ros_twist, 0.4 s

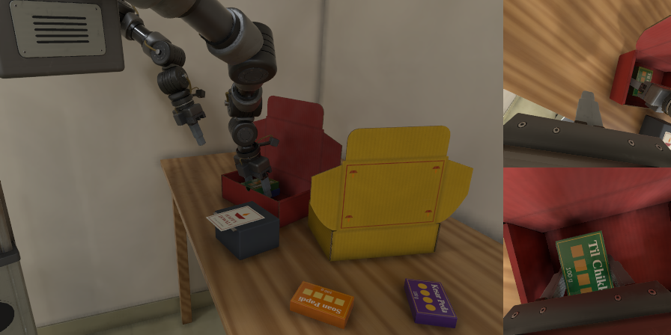R 578 -1 29, 31 0 -95, -1 -100 0, 65. L 515 216 148, 30 -20 -93, -1 -98 20, 0. Base. Camera -111 -777 475, 61 72 -34, 76 -65 0

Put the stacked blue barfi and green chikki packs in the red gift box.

right_twist: {linear: {x: 0.000, y: 0.001, z: -0.011}, angular: {x: 0.01, y: 0.01, z: 0.01}}
right_gripper: {position: 0.076}
left_twist: {linear: {x: 0.000, y: 0.000, z: 0.000}, angular: {x: 0.00, y: 0.00, z: 0.00}}
left_gripper: {position: 0.003}
cmd_vel: {linear: {x: 0.000, y: 0.000}, angular: {z: 0.000}}
